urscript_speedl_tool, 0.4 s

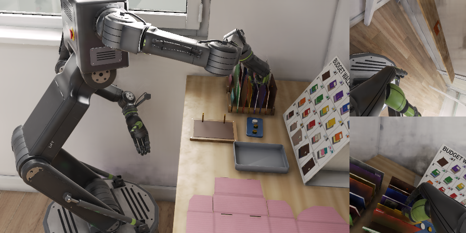R 344 728 1497, 2 98 18, 99 0 -14, 0, tips 15 37 125, 16 57 125, 6 44 75, -10 41 66, -21 39 59. L -112 1008 1490, 2 8 -100, -54 -84 -7, 96, tips 15 12 123, 21 -106 124, 4 -106 125, -13 -107 122, -28 -104 102. Base. Camera 1616, 2 51 86, 100 -3 0

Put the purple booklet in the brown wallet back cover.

speedl(in_tool([-0.003, -0.003, 0.009, 0.00, 0.00, 0.00]), a=5) # right
rq_move(255) # right
set_thumb([0.000, 0.000, 0.000]) # right
set_index([0.000, 0.000, 0.000]) # right
set_middle([0.000, 0.000, 0.000]) # right
set_ring([0.000, 0.000, 0.000]) # right
set_little([0.000, 0.000, 0.000]) # right
speedl(in_tool([0.000, 0.000, 0.000, 0.00, 0.00, 0.00]), a=5) # left
rq_move(0) # left
set_thumb([0.000, 0.000, 0.000]) # left
set_index([0.000, 0.000, 0.000]) # left
set_middle([0.000, 0.000, 0.000]) # left
set_ring([0.000, 0.000, 0.000]) # left
set_little([0.000, 0.000, 0.000]) # left
set_base([0.000, 0.000, 0.000])
